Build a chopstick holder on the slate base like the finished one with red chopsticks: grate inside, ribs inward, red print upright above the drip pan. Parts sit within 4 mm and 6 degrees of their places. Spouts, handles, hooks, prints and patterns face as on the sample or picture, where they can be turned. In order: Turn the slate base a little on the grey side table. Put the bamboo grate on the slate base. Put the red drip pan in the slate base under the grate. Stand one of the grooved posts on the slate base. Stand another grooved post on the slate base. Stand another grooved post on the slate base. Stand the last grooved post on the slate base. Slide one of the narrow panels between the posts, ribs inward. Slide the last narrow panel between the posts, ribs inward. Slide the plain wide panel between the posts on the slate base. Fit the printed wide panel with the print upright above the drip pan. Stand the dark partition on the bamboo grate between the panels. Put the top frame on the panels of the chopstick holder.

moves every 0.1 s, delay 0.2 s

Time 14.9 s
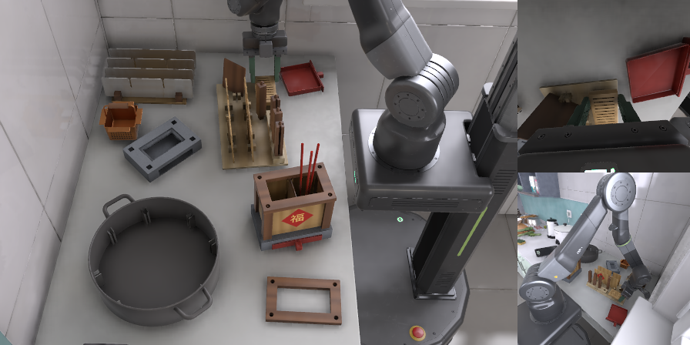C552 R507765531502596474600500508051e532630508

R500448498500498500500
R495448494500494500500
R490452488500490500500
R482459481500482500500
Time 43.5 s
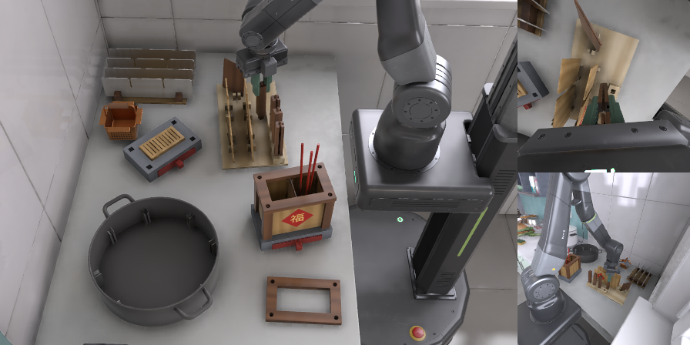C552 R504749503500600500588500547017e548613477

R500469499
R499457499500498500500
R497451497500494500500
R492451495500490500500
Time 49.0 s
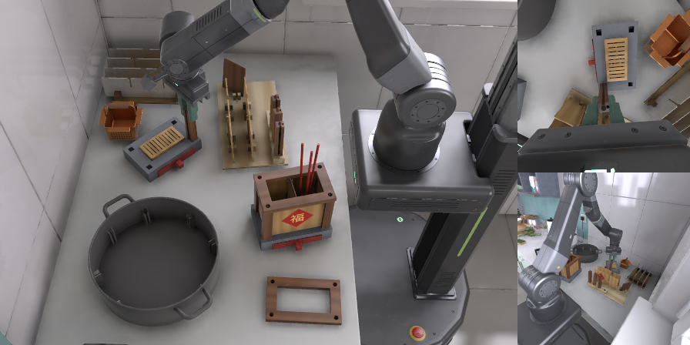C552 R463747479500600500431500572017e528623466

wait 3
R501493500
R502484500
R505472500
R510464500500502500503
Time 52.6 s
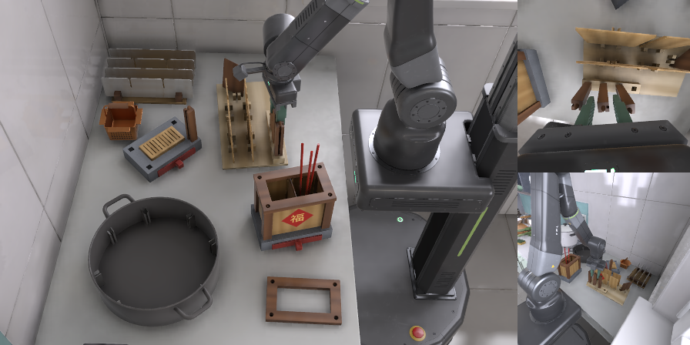C552 R514749481500600500473500596033e556609467

hold
hold
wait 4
R501493500
R501483500
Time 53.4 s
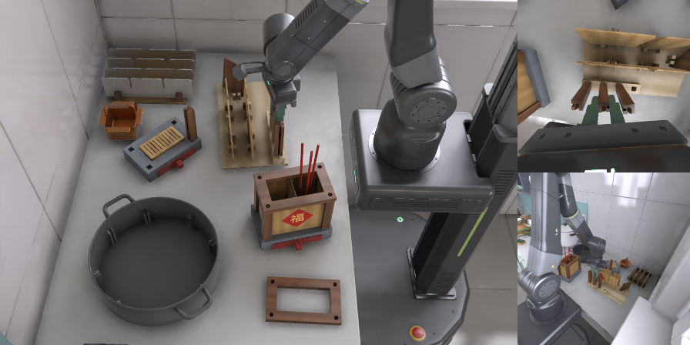C552 R514749481500600500473500596018e557609467

R500469499
R497458499
R491453497500498500500
R483455495500497500500
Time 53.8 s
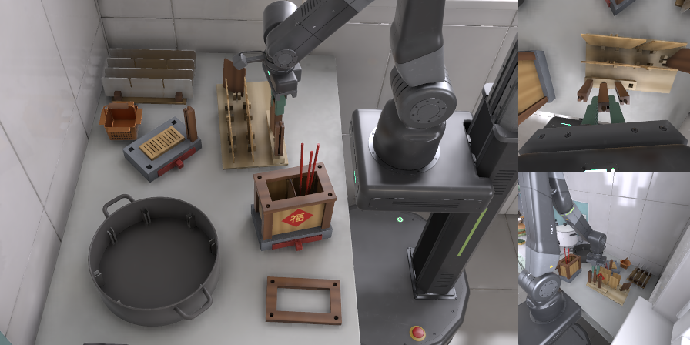C552 R513739481500600500473500596018e565607467

R472462491500495500500
R462471489500493499500
R456482487500492499500
R453491486500491500500
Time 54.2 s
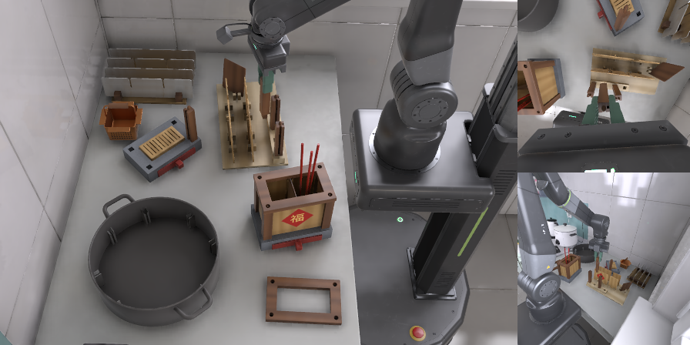C552 R504720478500600500467500594018e578605467

R452497485500491501500
R451500485500491501500
R451500485500491501500
R452500485500491501500
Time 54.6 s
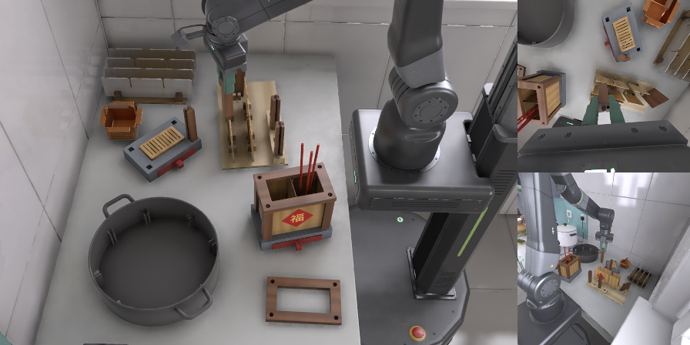C552 R483717471501600500454500589018e563608465

R453500485500491500500
R452502486500491500500
R453508486499491501500
R457516487499491501500
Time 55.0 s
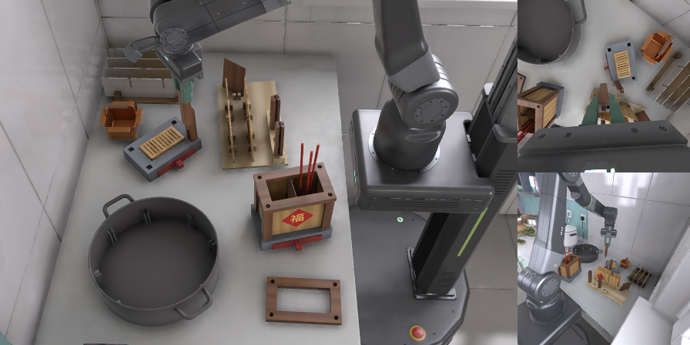C552 R461717464501600500442500582018e545614461

R465527489500493501500
R474536492500495501500
R484538495500497501500
R493535498
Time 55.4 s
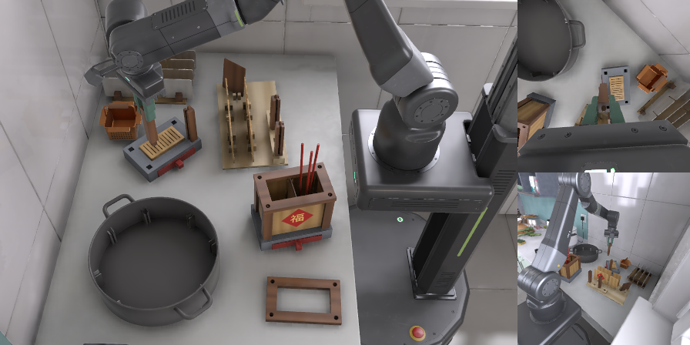C552 R443727458501600500433500574018e527624457

R499524499
R501514500
R501506501
R501502501
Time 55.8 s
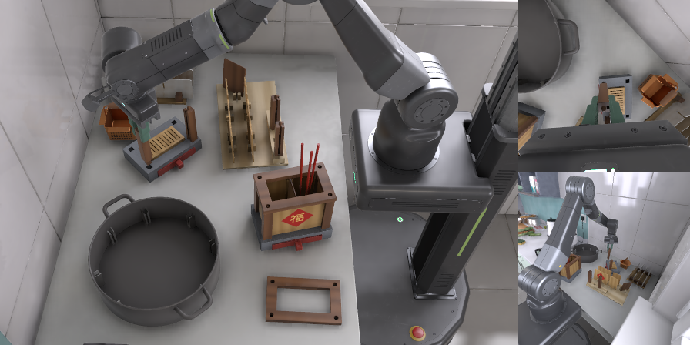C552 R440740457500600500431500573018e518631455

hold
R501499500500499500500
hold
hold
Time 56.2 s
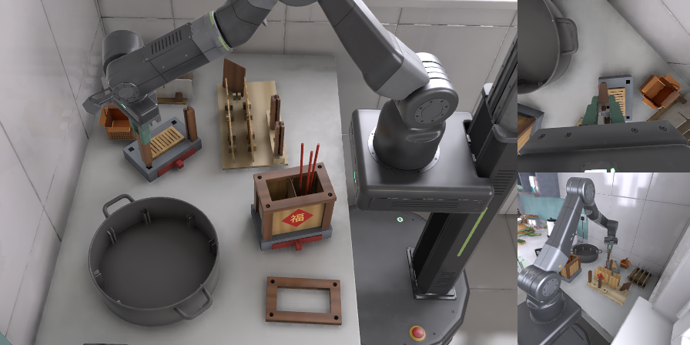C552 R440741457500600500431500573018e518632455

hold
hold
R502499501
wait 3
R501501501
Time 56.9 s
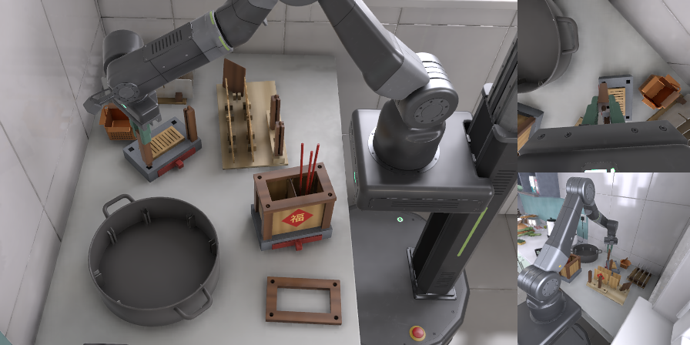C552 R440741457500600500431500572018e518632455

R501503501
R501504500
R501504500
R501504500
R501503501
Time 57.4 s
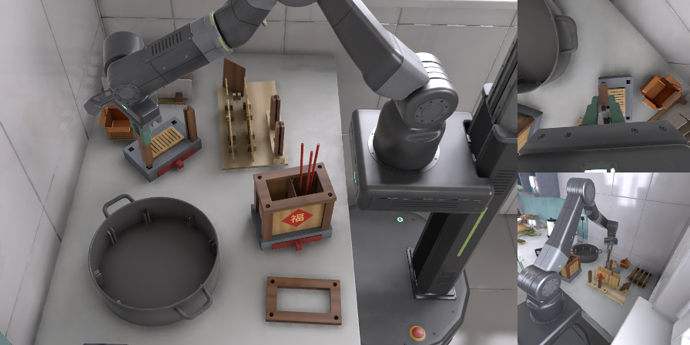C552 R440743457500600500431500572018e517632455

R501502501
hold
hold
R501509500
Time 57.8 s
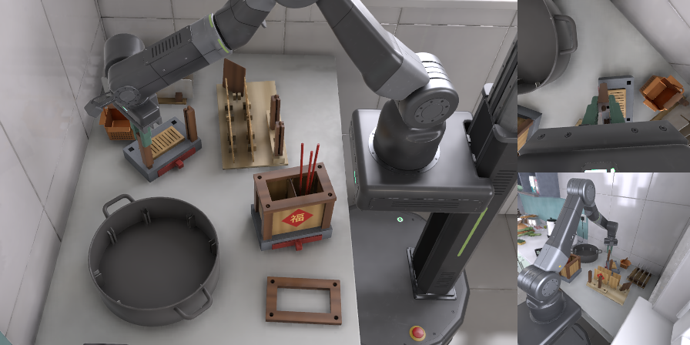C552 R440744457500600500431500572018e517633455

R501515500
R501521500
R501525501
R501525501
R501522501
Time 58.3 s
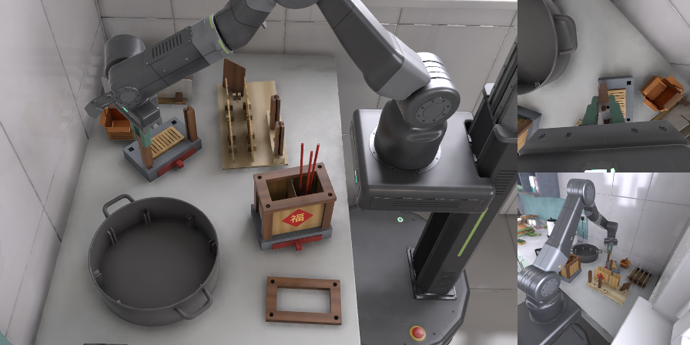C552 R440744457499600500431500572018e516633455

hold
hold
hold
R501518500
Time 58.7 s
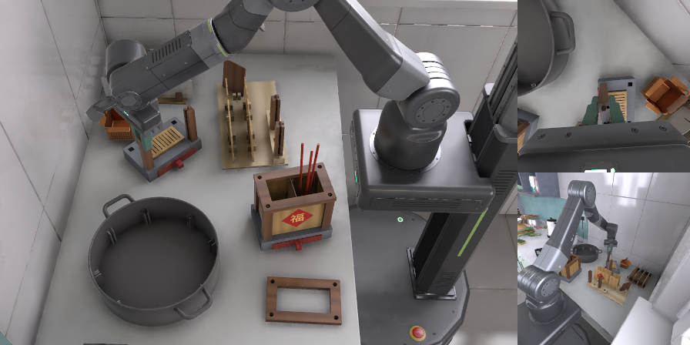C552 R440747457499600500431500572018e515634455

R501520500
hold
hold
R501510501
R501503501
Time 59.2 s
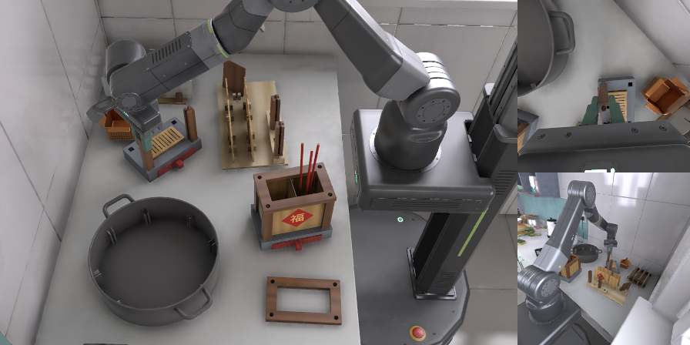C552 R440747457499600500431500572018e514635455

R501500501
R502499501500500500513
hold
hold
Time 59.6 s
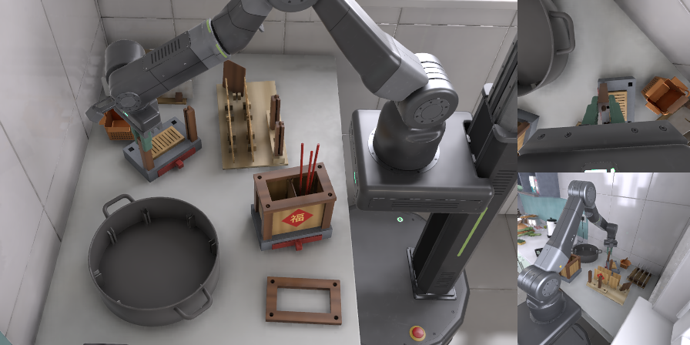C552 R440747457500600500431500572018e515634455

hold
R501499500
hold
hold
hold
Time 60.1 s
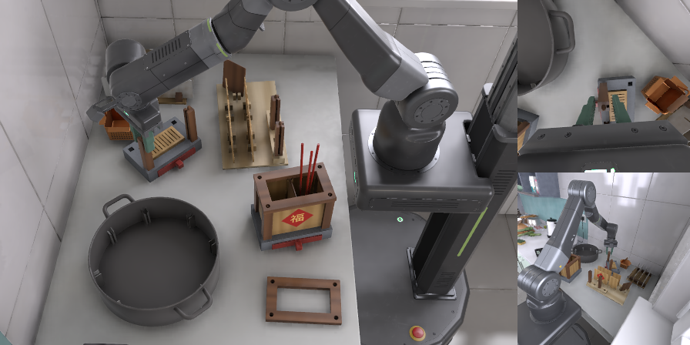C552 R440747457500600500431500572031e515634455

R501493500
R502483500500501500503
R505470501
R511463502500502500500
R527472505500507500500
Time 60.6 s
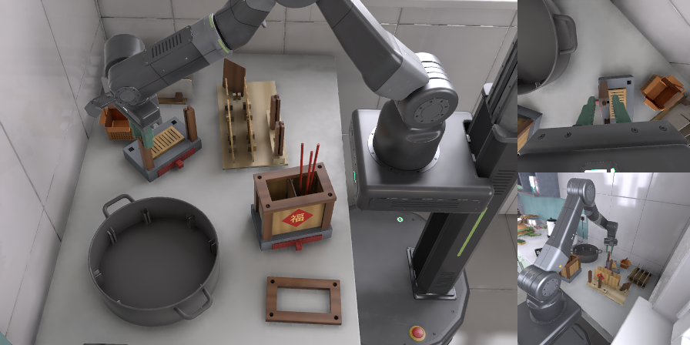C552 R440742457500600500431500573031e517632455

R542486507500511500500
R549494508500512500500
R551498508500512499500
R551500508500512499500
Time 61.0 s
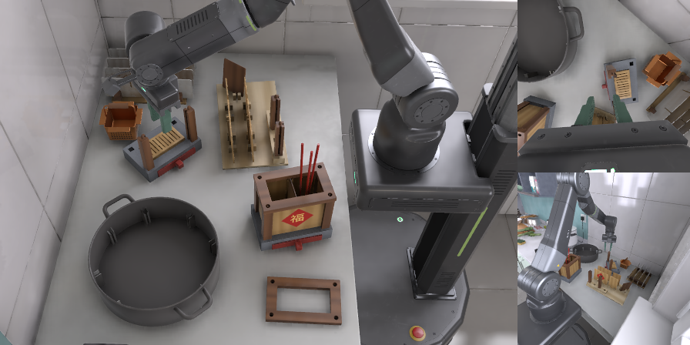C552 R454732460500600500441500580034e529623457

R550500508500512500500
R550499508500512500500
R551499508500513499500
R551499508500513499500
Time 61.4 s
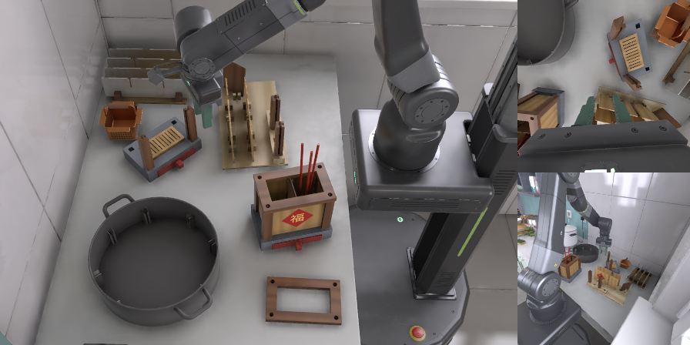C552 R476732464500600500457500590034e545614460

R550499508500512500500
R550499508500512500500
R549500508500512499500
R542505506500510499500
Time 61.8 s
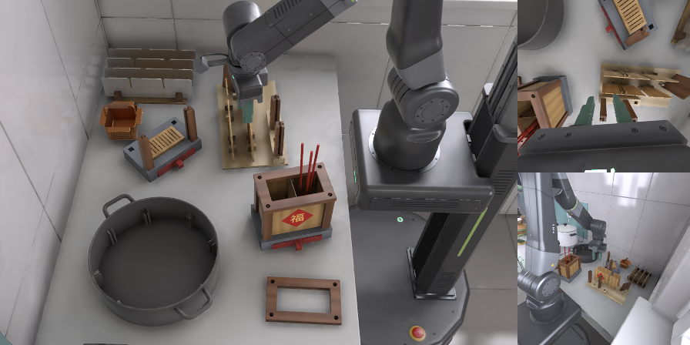C552 R498732467500600500475500597034e562608463

R532510505500508500500
R518512503
R506510501500501499500
R500507500
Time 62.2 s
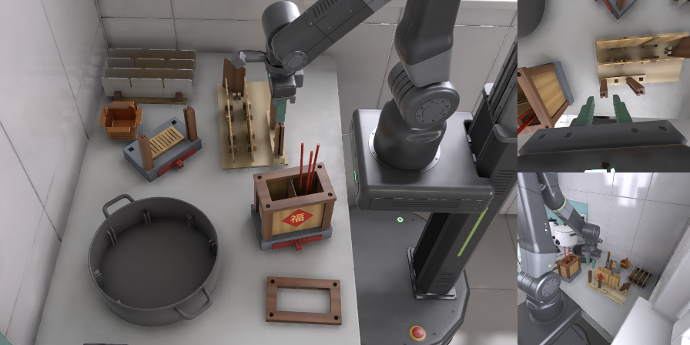C552 R515734470500600500489500599034e575606466

R499503500
hold
hold
hold
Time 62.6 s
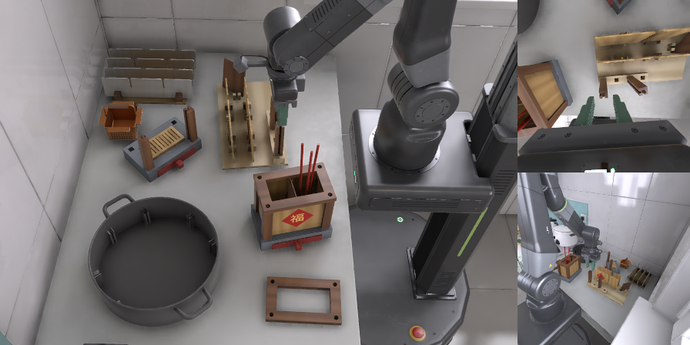C552 R515737470501600500489500599034e572606465

hold
R500500500
R500501500
hold
R500500500
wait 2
R500509500
R501518500
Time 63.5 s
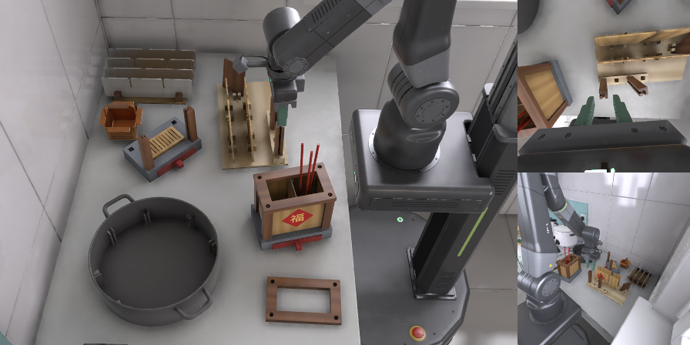C552 R515737470501600500489500599034e572606465

R500523500
R500523500
R501517500
R501508500
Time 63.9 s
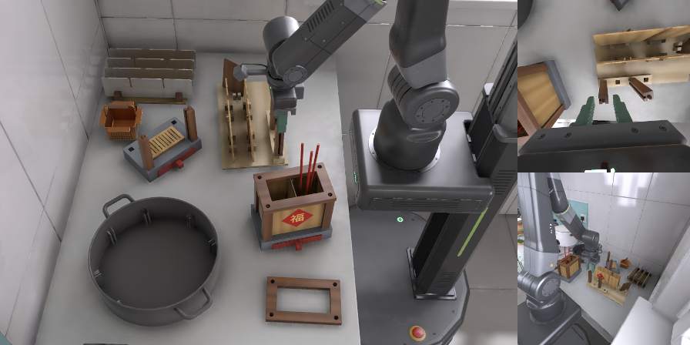C552 R515744470501600500489500599034e564607464

R501503500
hold
hold
R500499500500500500466
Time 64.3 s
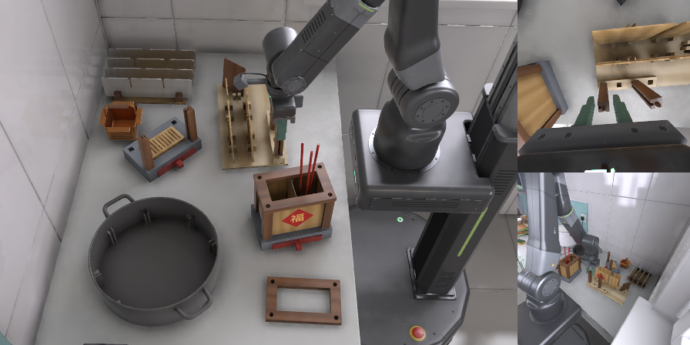C552 R515749470501600500489500599034e558609462

hold
hold
hold
hold
hold
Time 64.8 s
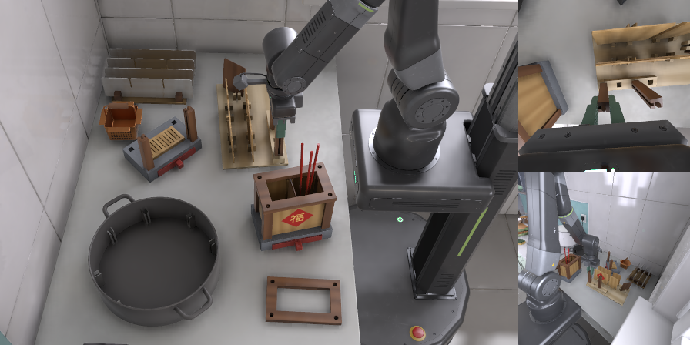C552 R515749470501600500489500599018e558609462

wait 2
R500492500
R500482499
R498471493500499500500
R493465485500497500500
R483476473500494500500
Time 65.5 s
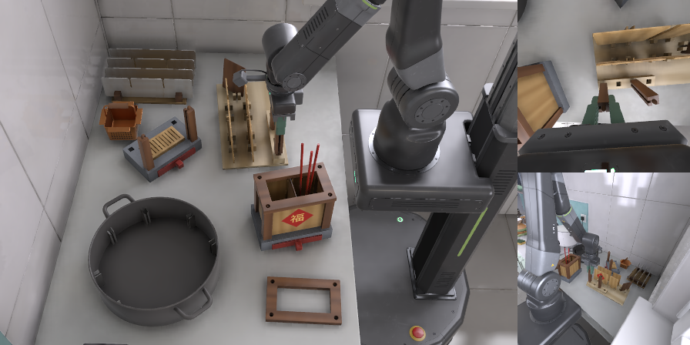C552 R515745470501600500489500599017e563608463

R471492467500491500500
R458500478500489500500
R450501495500489500500
R448501507500489500500
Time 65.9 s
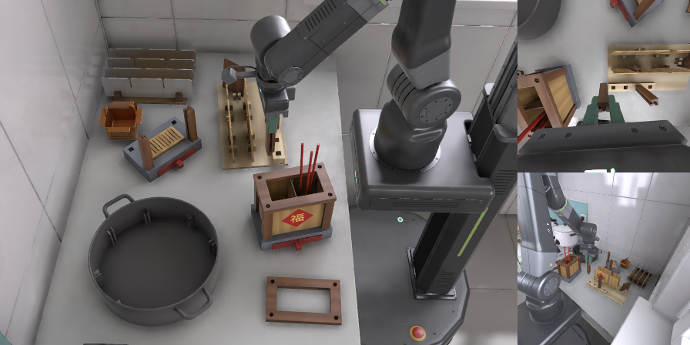C552 R508735459500600500480500598017e568607462

R448500510500489500500
R448499511500490501500
R448500511500490501500
R449500511500490501500
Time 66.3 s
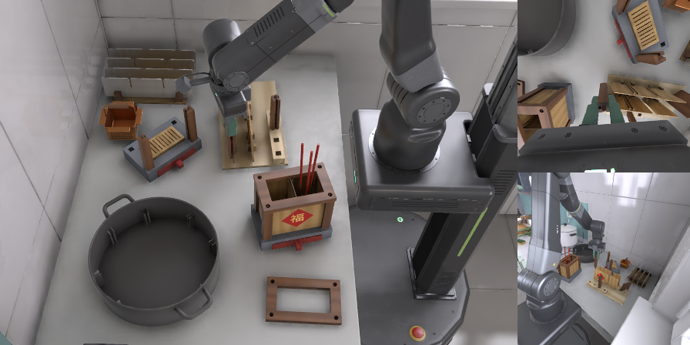C552 R485735460501600500464500593017e550612459

R449499511500490501500
R449499511500490500500
R449500511500490500500
R449500511500490501500
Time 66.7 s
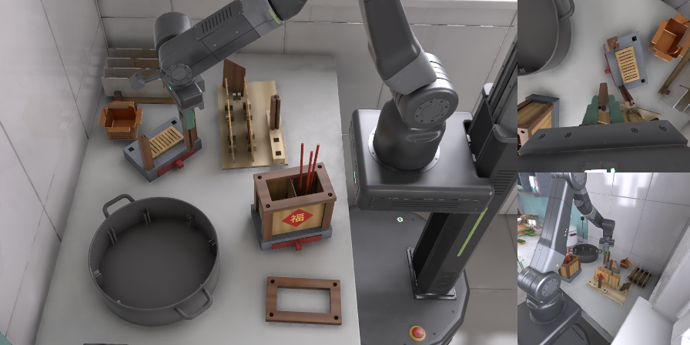C552 R461735464501600500450500586017e534620459

R450499510500490501500
R455503509500491501500
R464508508500492501500
R480511505
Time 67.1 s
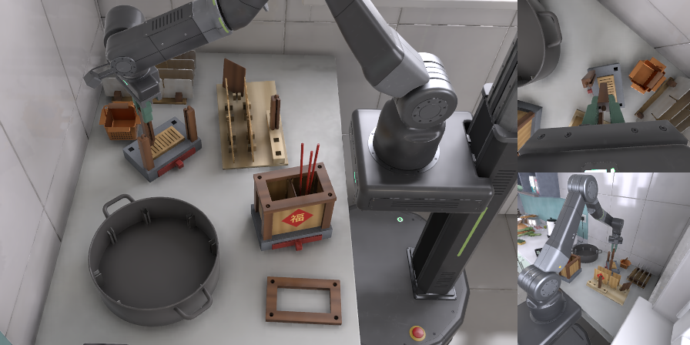C552 R438735468501600500437500577017e518631461

R494512502
R501507500
R501503500
hold
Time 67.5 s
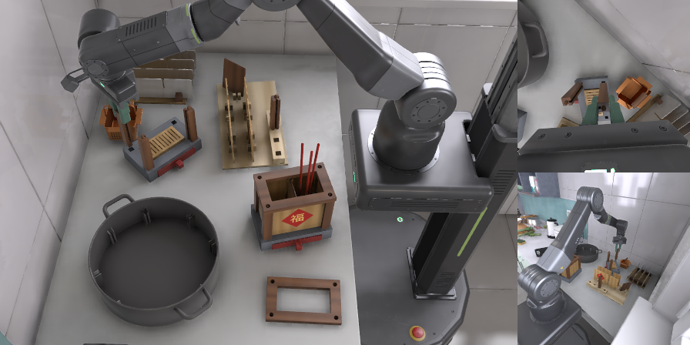C552 R427740470501600500431500573017e509639461

hold
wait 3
R502498500
hold
hold
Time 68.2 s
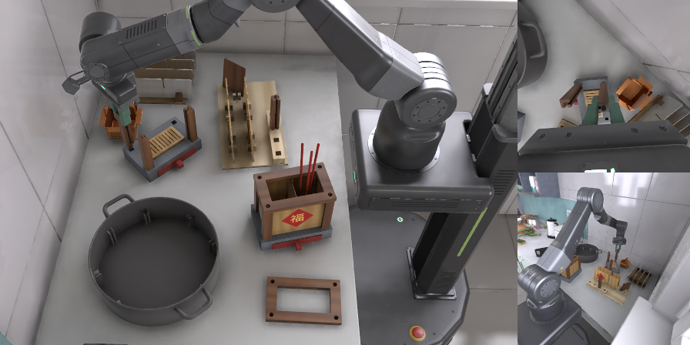C552 R427741470500600500432500573017e509640461

hold
R502502500
R502504499
R502504499
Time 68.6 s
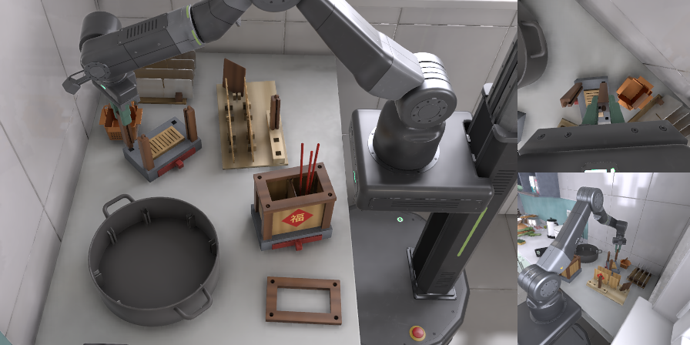C552 R427741470500600500432500573017e509639461

R501504500
R501504501
R501503500
R501502500
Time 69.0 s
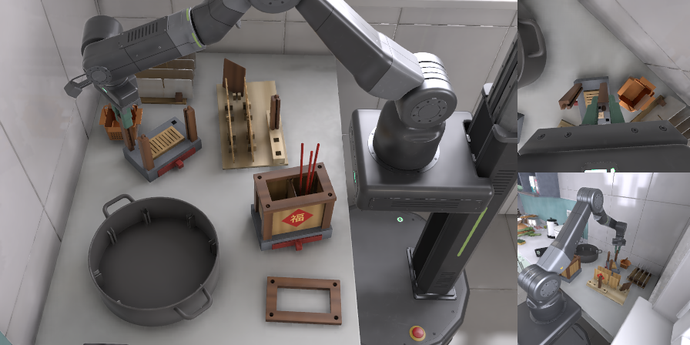C552 R428743470500600501432500573017e509640461

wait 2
R501510500500499500500
R501517500
R501524500
R501528500
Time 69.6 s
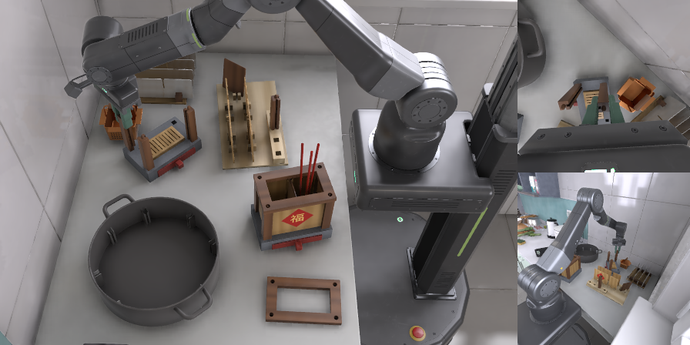C552 R428743470500600501431500573017e508640461

R501527500
R501524500
hold
R502519500500500499500
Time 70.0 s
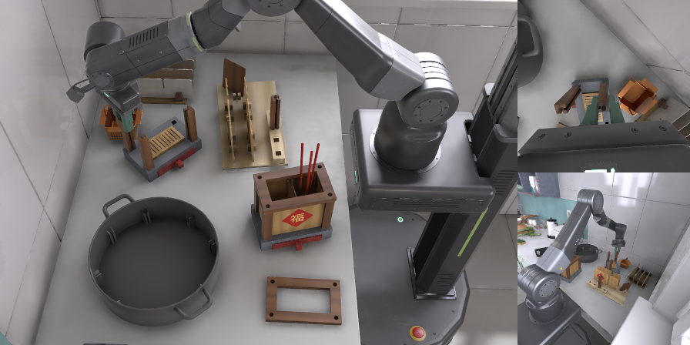C552 R428747470499600501431499572017e507642461

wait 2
R502511500
R502503500
R502501500
R502500500500500499513
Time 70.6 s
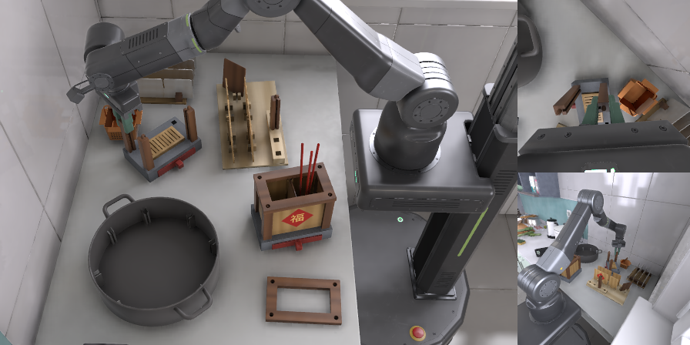C552 R428747470499600501431499572017e507642461

hold
hold
hold
hold
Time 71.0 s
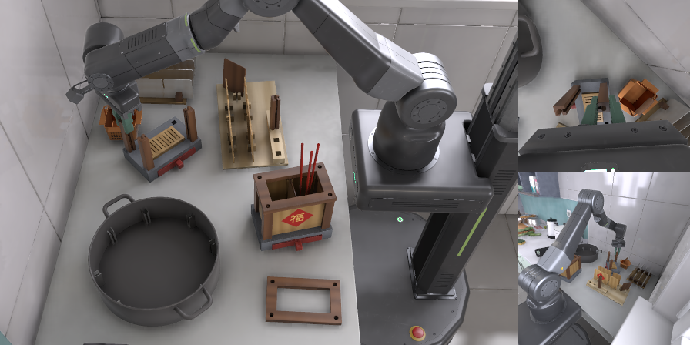C552 R428747470500600501431500572030e507642461

hold
R501492500
R501482501500500500503
R505470501
R511463502500501500500
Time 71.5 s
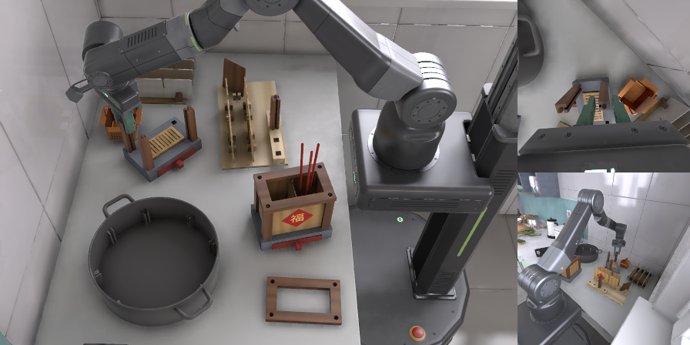C552 R428745470501600501431500572030e507641461

R527471506500504500500
R542485510500506500500
R548494511500507500500
R549498511500508500500
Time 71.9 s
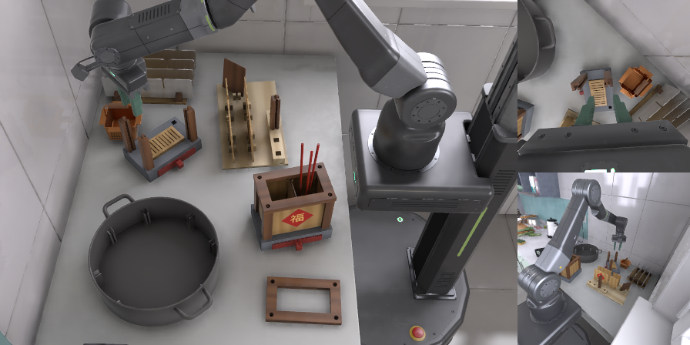C552 R436733472501600501434500575033e516633462

R550499512500508500500
R550499512500507500500
R550499511500507500500
R550500511500507500500
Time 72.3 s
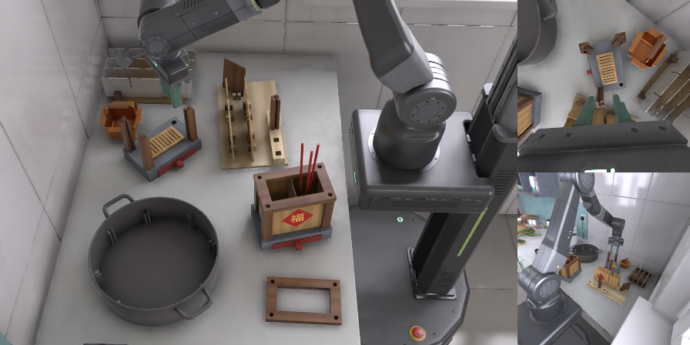C552 R458732478500600501443499582033e531621465

R550500511500507499500
R550499511500507499500
R550499511500507500500
R550499512500507500500
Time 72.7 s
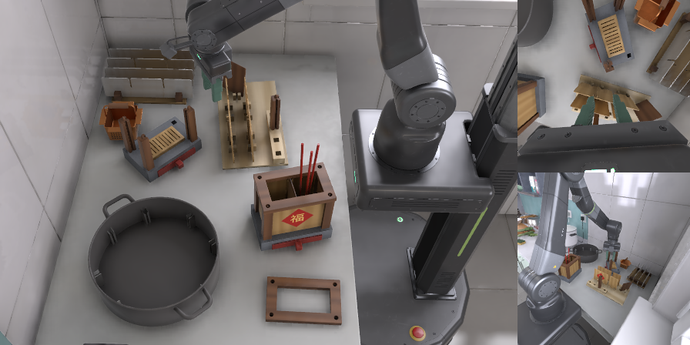C552 R480732483500600500452500588033e546613467

R550499512500507500500
R548501511500507499500
R541505509500506499500
R532509507500505500500
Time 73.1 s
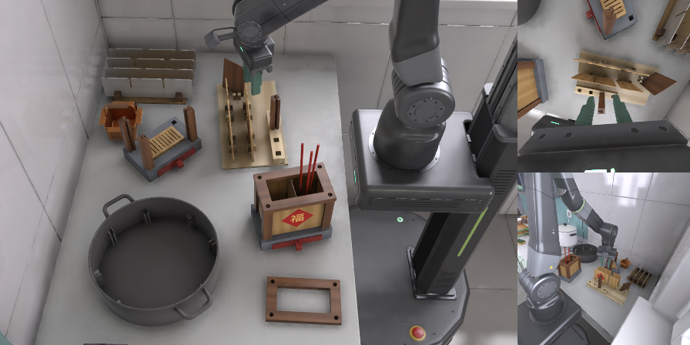C552 R502731489500600500462500593033e562608469

R518511503500503500500
R506511501
R500507500
R500503500
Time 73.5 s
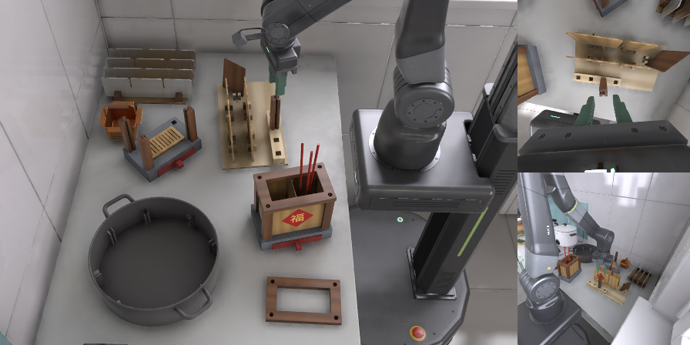C552 R513736491500600500468500595033e570606470

hold
R500500500
hold
hold
hold
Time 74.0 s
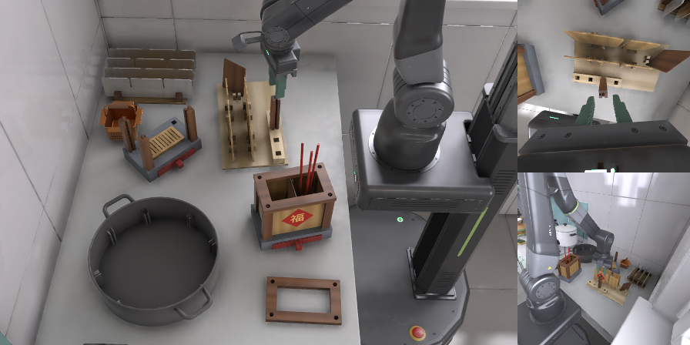C552 R513737492500600500468500595033e567607470

hold
hold
R499500500
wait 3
R501509499500502500500
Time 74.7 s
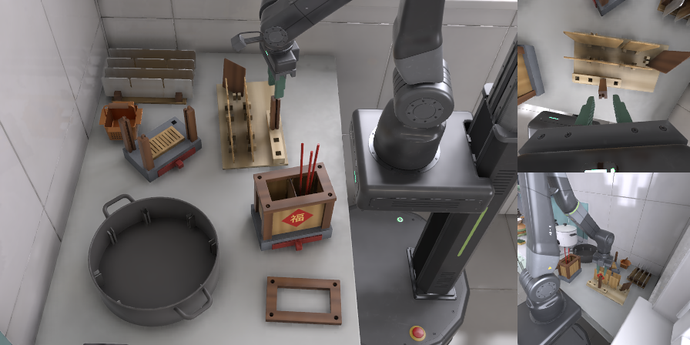C552 R513737492500600500468500595033e567607470

R502518499500504500500
R501524499
R501524499
R500517500
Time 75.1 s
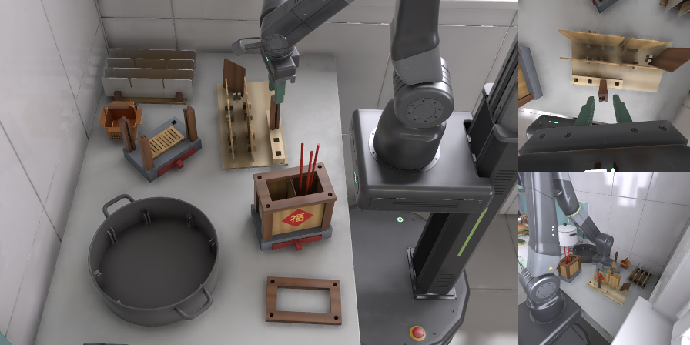C552 R513742491500600500471500596033e563608470

R500508500
hold
hold
R501500500500500500467
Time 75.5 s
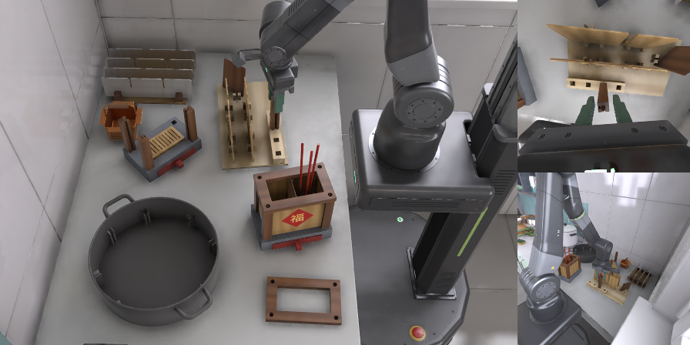C552 R513749491500600500471500596033e555610471

hold
hold
hold
hold
hold
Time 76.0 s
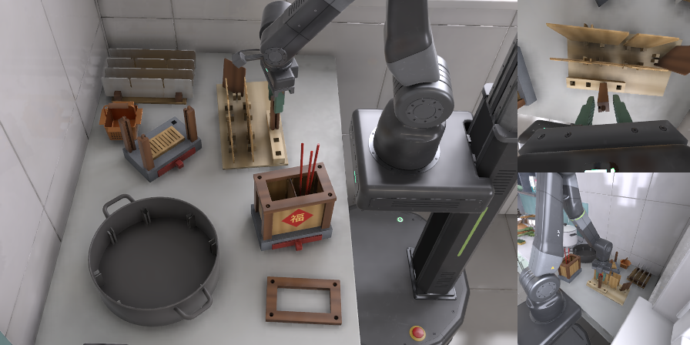C552 R513749491500600500471500596033e554610471

hold
hold
R500492499
R500483500
R500471500
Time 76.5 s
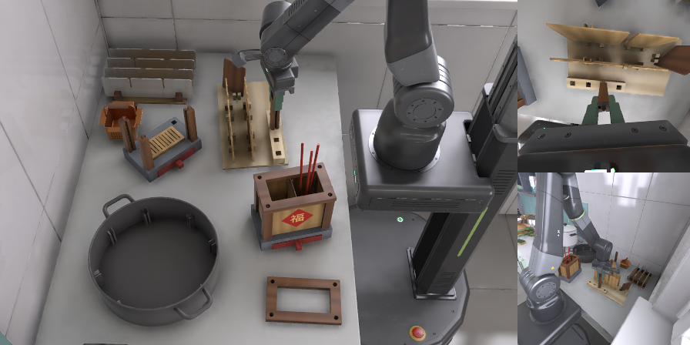C552 R513749491500600500471500596017e554610471

R498460500500501501500
R492455500500505500500
R484455500500508500500
R473461501500513500500
